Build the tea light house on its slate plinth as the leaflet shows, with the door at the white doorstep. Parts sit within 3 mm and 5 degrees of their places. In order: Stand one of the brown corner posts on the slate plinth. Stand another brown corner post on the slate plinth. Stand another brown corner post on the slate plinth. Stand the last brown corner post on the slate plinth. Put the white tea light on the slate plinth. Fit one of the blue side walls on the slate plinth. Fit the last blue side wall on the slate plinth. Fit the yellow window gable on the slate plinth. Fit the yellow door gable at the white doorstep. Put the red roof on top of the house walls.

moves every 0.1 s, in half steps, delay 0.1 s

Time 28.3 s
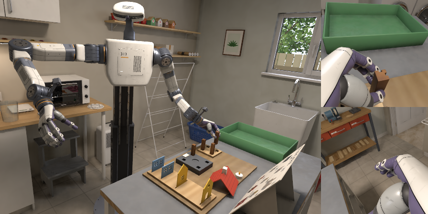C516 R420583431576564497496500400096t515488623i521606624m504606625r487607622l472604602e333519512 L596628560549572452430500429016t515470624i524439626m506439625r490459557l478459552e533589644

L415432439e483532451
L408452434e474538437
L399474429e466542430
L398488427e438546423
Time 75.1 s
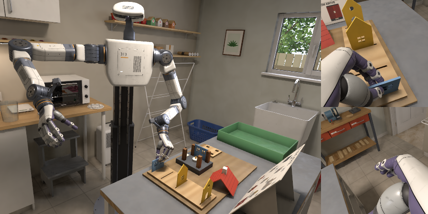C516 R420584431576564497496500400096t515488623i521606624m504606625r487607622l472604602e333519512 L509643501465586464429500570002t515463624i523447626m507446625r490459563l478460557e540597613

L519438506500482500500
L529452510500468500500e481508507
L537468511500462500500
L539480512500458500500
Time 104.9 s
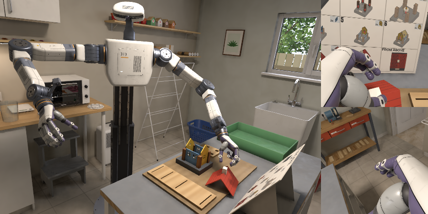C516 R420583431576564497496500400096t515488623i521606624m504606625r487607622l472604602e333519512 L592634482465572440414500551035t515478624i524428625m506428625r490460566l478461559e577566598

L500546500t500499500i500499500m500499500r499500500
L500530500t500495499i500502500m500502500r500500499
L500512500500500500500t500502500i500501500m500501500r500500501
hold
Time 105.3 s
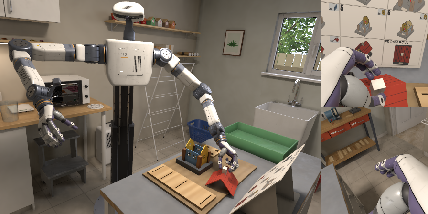C516 R420584431576564497496500400096t515488623i521606624m504606625r487607622l472604602e333519512 L592641482466572440413501550030t515474624i524429625m506429625r490460566l478461559e574570596

Lt500498500i500504500m500504500
L500500500
Li500504500m500504500
Lt500497500i500504500m500504500
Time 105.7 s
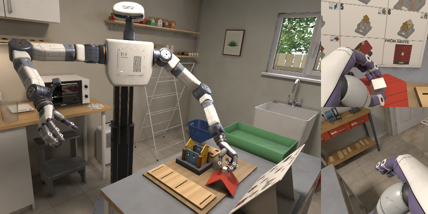C516 R420584431576564497496500400096t515488623i521606624m504606625r487607622l472604602e333519512 L592641483466572440413501550025t515473624i524433625m506433625r490460567l478461559e574570596

Li500504500m500504500
Lt500497500i500504500m500504500
Lt500497500i500505500m500505500
Lt500501500i500501500m500501500
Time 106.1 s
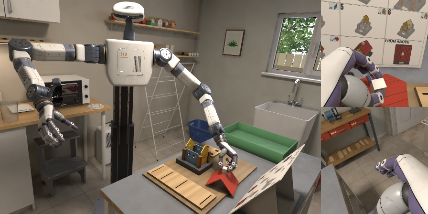C516 R420584431576564497496500400096t515488623i521606624m504606625r487607622l472604602e333519512 L592641483466572440413501550018t515471624i524437625m506437625r490460567l478461559e574570596

Lt500496499i499501499m500501499r500500499
Lt501489497i499503498m500503498r500500497l501499498
Lt501486496i499506498m500506497l501499497
Lr500500497
Lm499506498r500500497l501500498
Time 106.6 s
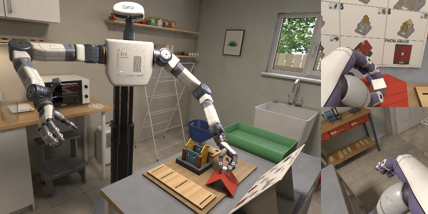C516 R420584431576564497496500400096t515488623i521606624m504606625r487607622l472604602e333519512 L592641483466572440413501550015t515469624i524438625m507438625r490460563l479460556e574570596

Lr500500497l501500498
Lr500500497l500500498
Lr500500497l500500498
L500486500500498500500
L499462503500496500500r500499497l500499498
L493434508500486500500e517482534
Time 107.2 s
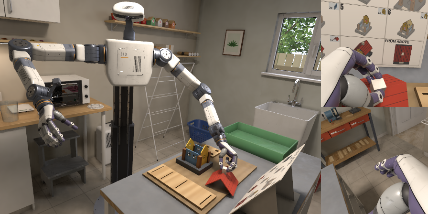C516 R420584431576564497496500400096t515488623i521606624m504606625r487607622l472604602e333519512 L592640482466572440413501549015t515469624i524438625m506438625r490460559l479460553e575570597

L485412519500472500500
L477400522500462500500r500499499l500499499
L478394524500458500500
L478394524500456500500e503494521
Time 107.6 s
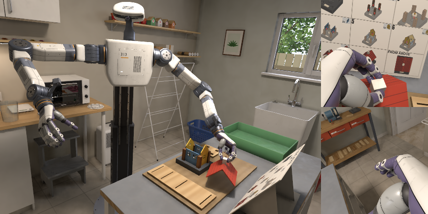C516 R420583431576564497496500400096t515488623i521606624m504606625r487607622l472604602e333519512 L589624485478572435406501533015t515469624i524438625m506438625r490459557l478459551e576569606

L478396524500456500500r499499499e503494505
L477398522500456500500e499500494
L474404524500456500500e495508480
L468414531500456500500
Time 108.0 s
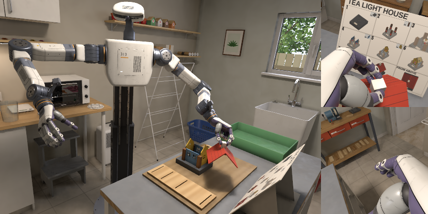C516 R420584431576564497496500400096t515488623i521606624m504606625r487607622l472604602e333519512 L586605490497572431400501505015t515469624i524438625m506438625r490458556l478458551e576568606

L461432543500456500500
L451452555500456500500
L443472565500456500500
L437494573500456500500e463542483
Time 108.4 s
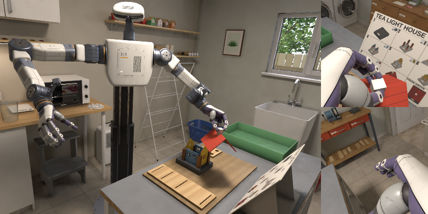C516 R420584431576564497496500400096t515488623i521606624m504606625r487607622l472604602e333519512 L579592499516572432403501477015t515469624i524438625m506438625r489458556l478458551e572574602

L436514573500456500500e453550485
L438532570500456500500e430568489
L442550559501456502500e378604501
L450570553501456502500e347610514
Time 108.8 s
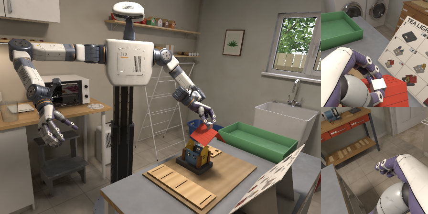C516 R420584431576564497496500400096t515488623i521606624m504606625r487607622l472604602e333519512 L569595512535571439413500451015t515469624i524438625m506438625r489458556l478458551e559586601

L455586549503456501500e347592519
L464588540502464499500e376560520
L476582525502478499500e408538520
L492560511500490500500e439522516
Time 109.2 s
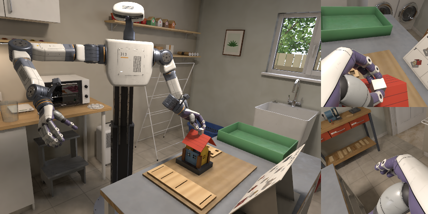C516 R420584431576564497496500400096t515488623i521606624m504606625r487607622l472604602e333519512 L562610521548572450428500431015t515469624i524438625m506438625r489458556l478458551e535599604

L497532504500496500500
hold
hold
hold
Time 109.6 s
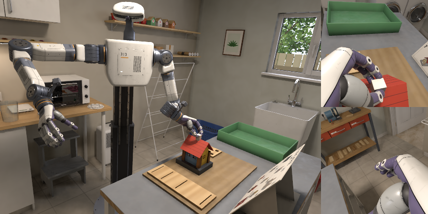C516 R420584431576564497496500400096t515488623i521606624m504606625r487607622l472604602e333519512 L561616522550572452430500429015t515469624i524438625m506438625r489458556l478458551e531601605

hold
L500500500
hold
L500502500501498497500e488502499
L500504500503498496500e479506499
L498508501e474508501
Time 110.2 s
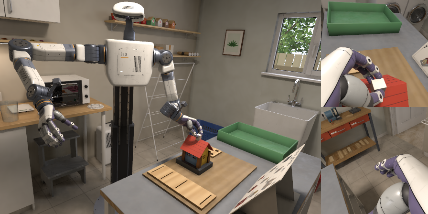C516 R420583431576564497496500400096t515488623i521606624m504606625r487607622l472604602e333519512 L561616522551572452430502428015t515469624i524438625m506438625r489458556l478458551e529601605

L498510501e476506505
L500510500e476506505
L500510500e476504505
L500512500e476506505
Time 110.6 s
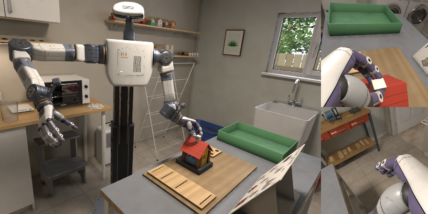C516 R420584431576564497496500400096t515488623i521606624m504606625r487607622l472604602e333519512 L561618522551572453430502428015t515469624i524438625m506438625r489458556l478458551e525602606

L500510500e480504505
hold
hold
hold
